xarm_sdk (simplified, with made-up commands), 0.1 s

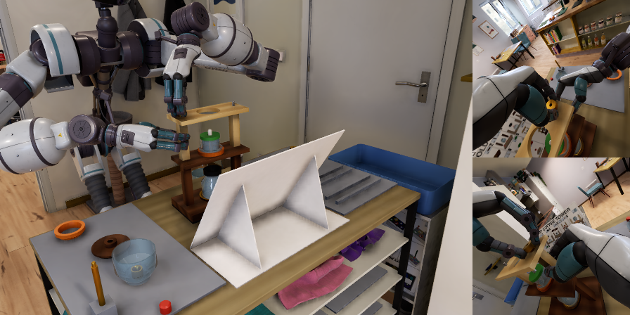R 669 -54 246, 12 96 -25, 99 -13 0, 18, tips 21 39 153, 28 77 154, 7 77 154. L 670 -46 326, 1 1 -100, -68 73 1, 19, tips 22 -38 153, 33 -79 154, 8 -77 154. Base. Camera 1548 -568 588, -72 58 -38, 64 77 -3
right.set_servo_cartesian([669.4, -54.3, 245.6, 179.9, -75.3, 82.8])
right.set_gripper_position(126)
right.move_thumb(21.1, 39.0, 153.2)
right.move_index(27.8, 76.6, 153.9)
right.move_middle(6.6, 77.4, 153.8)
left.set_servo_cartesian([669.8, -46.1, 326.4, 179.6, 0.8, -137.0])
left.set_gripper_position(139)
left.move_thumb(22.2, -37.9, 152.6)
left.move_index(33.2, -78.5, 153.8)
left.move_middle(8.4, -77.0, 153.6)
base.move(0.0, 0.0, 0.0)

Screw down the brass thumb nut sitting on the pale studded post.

right.set_servo_cartesian([669.0, -54.4, 244.0, 180.7, -75.3, 82.1])
right.set_gripper_position(19)
right.move_thumb(26.4, 73.1, 140.2)
right.move_index(29.3, 49.9, 142.4)
right.move_middle(6.8, 67.8, 149.9)
left.set_servo_cartesian([671.7, -47.5, 325.9, 179.7, 0.2, -161.0])
left.set_gripper_position(33)
left.move_thumb(23.2, -63.4, 144.1)
left.move_index(31.8, -66.5, 150.4)
left.move_middle(8.0, -65.0, 149.0)
base.move(0.0, -0.1, 0.0)
